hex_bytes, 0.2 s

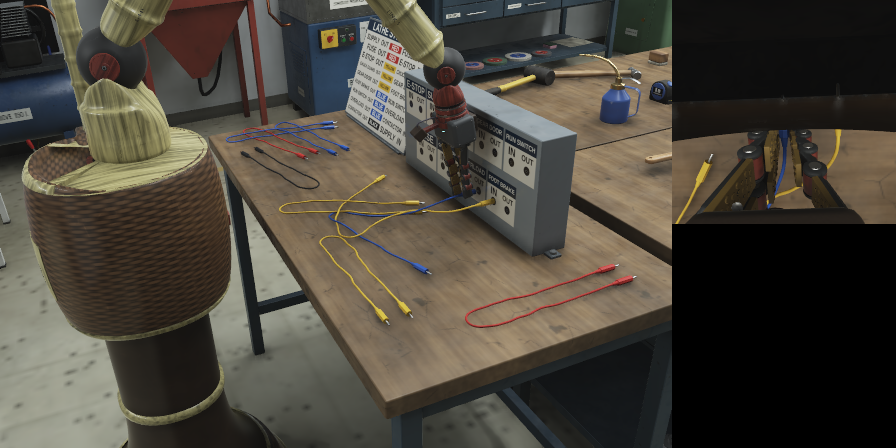R 239 635 1309, 18 98 7, 37 0 -93, 11. Base. Camera 716, -3 47 88, 100 7 0

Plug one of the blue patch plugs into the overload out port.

8167FF806800800800FFF800800800
